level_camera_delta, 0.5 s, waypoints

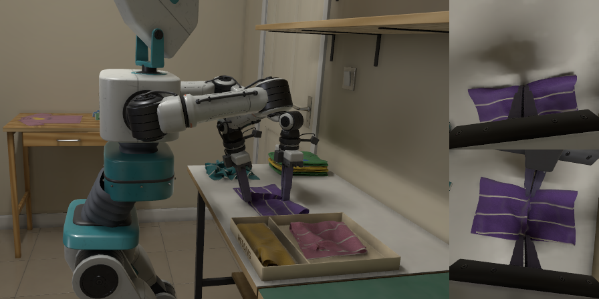R 96 494 1413, 27 96 8, 28 0 -96, 4. L 227 499 1451, 0 100 0, 28 0 -96, 3. Base. Camera 513, 1 23 97, 100 -5 0

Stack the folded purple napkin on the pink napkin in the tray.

R500502500500500500496 L500501500500500500497 B500500500
